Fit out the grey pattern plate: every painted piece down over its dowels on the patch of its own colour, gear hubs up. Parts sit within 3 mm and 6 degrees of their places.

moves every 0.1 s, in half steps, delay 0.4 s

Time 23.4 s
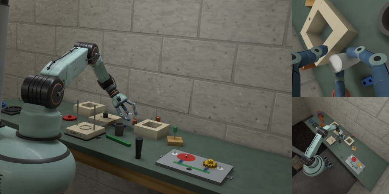C514 R486632673564572476432569526035t500467646i519510647m481510647e430538617

R509474490
R522448476
R540438455
R556446440
R565456432
R568466429
R569472426
R568476424
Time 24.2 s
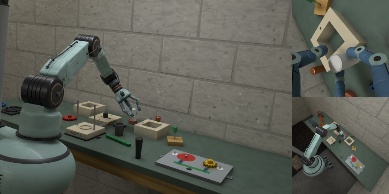C514 R496620663565573476432569526035t500467646i519510647m481510647e434525610

R568480424
R571484425
R573486425
R570490424
R570492424
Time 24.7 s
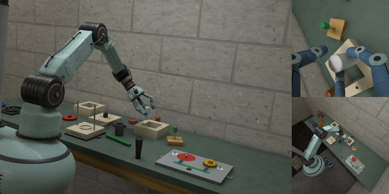C514 R513613644564573476432569526035t500467646i519510647m481510647e442513598

R571494425
R572494423
R572496423
R570500424
R571502425
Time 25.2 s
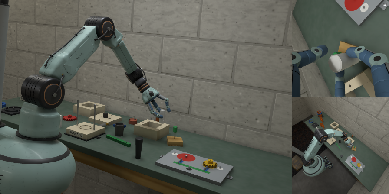C514 R533611624564573476432569526035t500467646i519510647m481510647e451507587

R573504425
R572504423
R572508423
R570510424
R571514425
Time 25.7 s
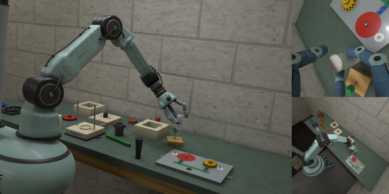C514 R555611601564573476432569526035t500467646i519510647m481510647e460506578

R572516423
R568522424
R568526424
R568532429502500499500
R563540433
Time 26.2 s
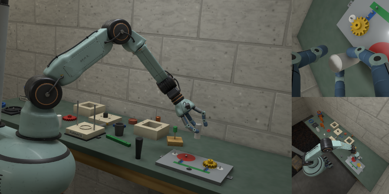C514 R572614582564573476432568527035t500467646i519510647m481510647e471511569

R551548445
R538550461
R521544478
R510532492
R504516498
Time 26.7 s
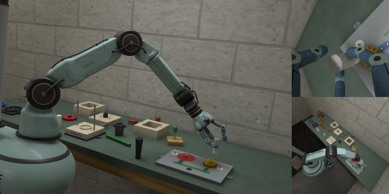C514 R589624563564573477432568527035t500467646i519510647m481510647e484522560

R500506500
hold
hold
R500504500
R500510500
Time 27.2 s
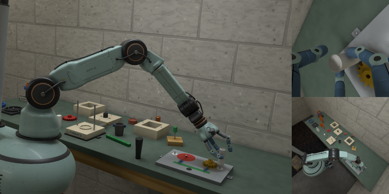C514 R592632560564573476432568527035t500467646i519510647m481510647e487528559

R500512500
R500510500
R500510500
R500510500
R498512501
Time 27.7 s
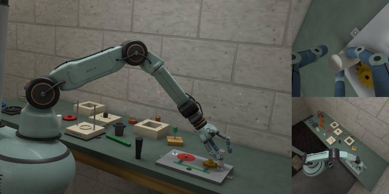C514 R592633560564573477432568527035t500467646i519510647m481510647e488529559

R498514501
R500512500
R500510500
R500506500
hold
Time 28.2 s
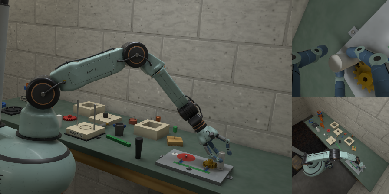C514 R592637560564573476432568527035t500467646i519510647m481510647e489531560

hold
R502500499i499501500m501501500
R502498499i500501500m500500501
R502498499t500498500i502501500m498501500
R502496499t500495500i503502500m497502500
R502496499t500494500i510507499m490507499
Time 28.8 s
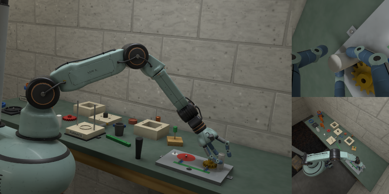C514 R592637560564573477432568527036t500467646i520509648m480509647e489532560

R500492500t500499500i509507499
R498478501t500504500i506505499m494505499
R493458503
R480438515500498500500i500501500
R467426531500494500500
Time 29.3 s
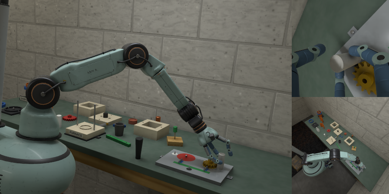C514 R592636560564573477432568527051t500461647i528514647m472515647e489531560

R451438548499484503500
R438462560497474508500
R434478566497466508500
R437484563497462508500
R440488559499462507500
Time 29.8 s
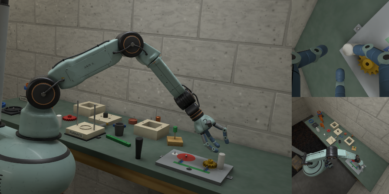C514 R584620568565573482430568521052t500466646i530517647m470517647e481517561

R443490556499462509500
R444494553499462509500
R446494553499462507500
R448496552500462506500
R449498549502462506500
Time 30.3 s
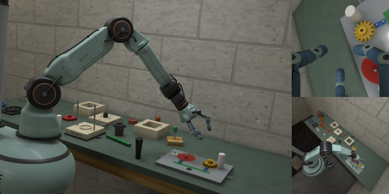C514 R568616585563578503423563493052t500466646i529517647m470517647e470506563

R449498549502462504500
R450498551501462502500
R451500548503462501500
R451500548503462501500
R453500548504462500500
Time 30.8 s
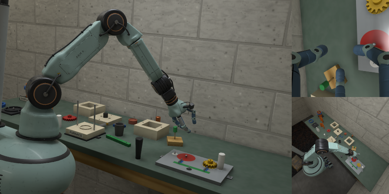C514 R555615599556580522426560469052t500466646i529517647m470517647e464500563

R451500548504460500500
R453500548504460500500
R456500546504462500500
R456502546504462500500
R454504547504462500500
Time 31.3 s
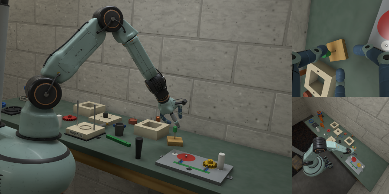C514 R541614613544579542442561446052t500466646i529517647m470517647e460498563

R454502547505462502500
R456502546505462502500
R458502545505462502500
R459504547505462502500
R458504545505462502500
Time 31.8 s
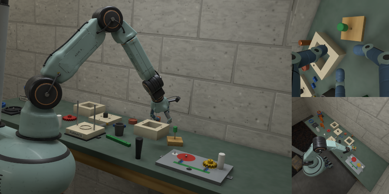C514 R529614626526577558464563432052t500466646i529517647m470517647e460499565

R458504545504462500500
R456506546503462501500
R457508548503462501500
R459506547504462500500
R459508547504462500500
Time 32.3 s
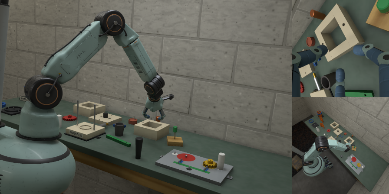C514 R517615639503575566488566426052t500466646i529517647m470517647e462502569

R457508548503460501500
R457508548503462501500
R453510549504462500500
R453512549504462498500
R454514551502462499500
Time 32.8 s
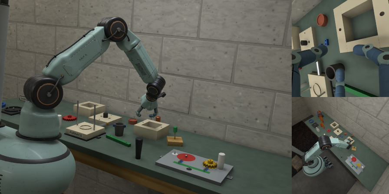C514 R504617652479573565515568428052t500466646i529517647m470517647e465509576

R452516552502462499500
R449522555503462497500
R447526556503464497500
R444534558504470498500
R442542558502476499500
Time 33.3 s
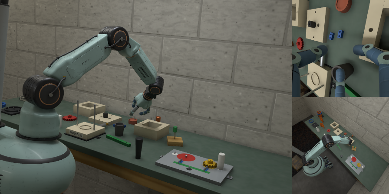C514 R489621667456572553542569441052t500466646i529517647m470517647e465519586

R454546547502484499500
R469542530501492502500
R486526512
hold
hold
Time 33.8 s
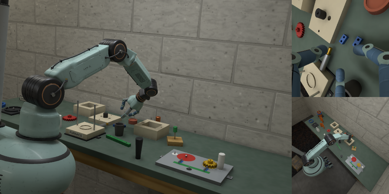C514 R476631680446572543555569453052t500466646i529517647m470517647e463534598

hold
R500500500
R492508508
R479524517500504500500
R467540524502508499500
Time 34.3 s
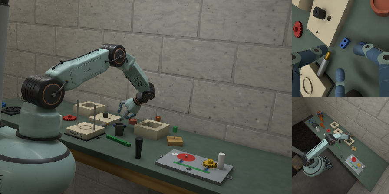C514 R474634681445572543555570454052t500466646i529517647m470517647e463537600

R460548529502508499500
R466544529500506500500
R473536524
R483524516
R487516510
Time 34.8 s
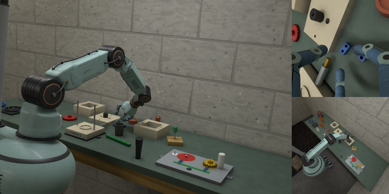C514 R468641686447571546553570452052t500466646i529517647m470517647e460540603

R492510506
hold
hold
hold
Ri489495501m510495501
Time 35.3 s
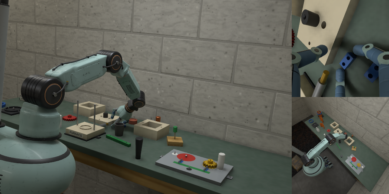C514 R463648690447572546552570451052t500466646i529516647m470516646e458545606

Ri490495501
hold
hold
Ri497499499
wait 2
Rm503500499
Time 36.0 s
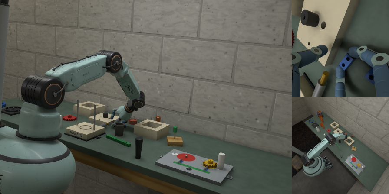C514 R463648690448572546552570451040t500466646i522512648m478512648e458545606

hold
hold
R500484500
R500468500
R500460500
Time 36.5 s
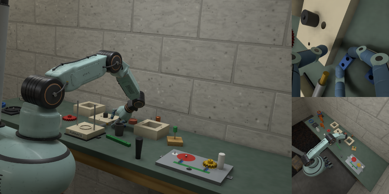C514 R463648690448572546552570451039t500466646i521512648m478512648e458545606

R500462500
R500474500
hold
hold
hold
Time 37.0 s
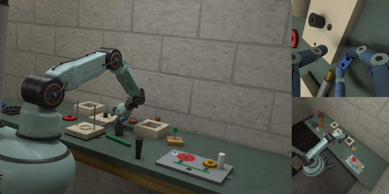C514 R463641690448572546553570451039t500466646i521512648m478512648e457539605

R509476485500502500500
R521454467500504500500
R539448447500510500500
R551458429500514500500
R556468421500518500500
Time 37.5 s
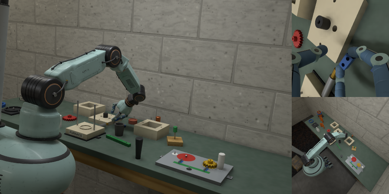C514 R463637689448572546552570451039t500466646i521512648m478512648e457536604

R556478416497520499500
R560486415497522499500
R560492415498524501500
R560498415498524501500
R558504416498522501500
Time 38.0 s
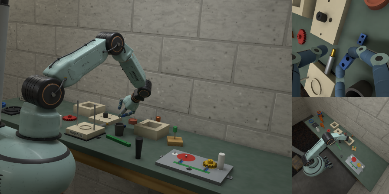C514 R477627671455572554545570444039t500466646i521512648m478512648e461520591

R557514418498522501500
R558524420497522499500
R554538421497520499500
R549550430498518501500
R539560447498514501500
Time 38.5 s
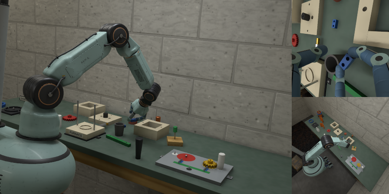C514 R495627646469572562530569434039t500466646i521512648m478512648e467513578

R526564463498508501500
R514554481499504498500
R508538492
R501518497
hold
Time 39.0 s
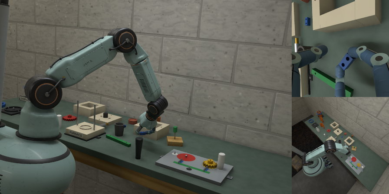C514 R506642631477573565521569430039t500466646i521512648m478512648e477520572

R498500501
hold
hold
hold
R500506500
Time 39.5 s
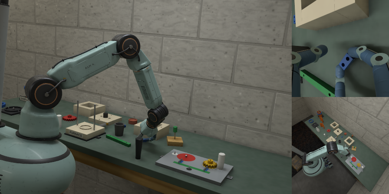C514 R506646630478573565521568430039t500466646i521512648m478512648e479524572

R500512500
R500512500
R500508500
hold
R500502500
hold
